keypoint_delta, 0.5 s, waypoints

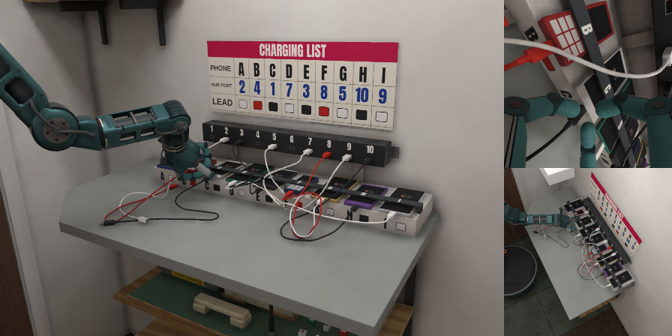R -137 426 1209, 50 65 57, 84 -53 -12, 22, tips 0 -19 136, 16 9 136, -17 10 136. Base. Camera 491, -1 33 95, 100 3 0

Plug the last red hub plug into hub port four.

R473466491463529489516513476t500485504i515509505m486508505 B500500500
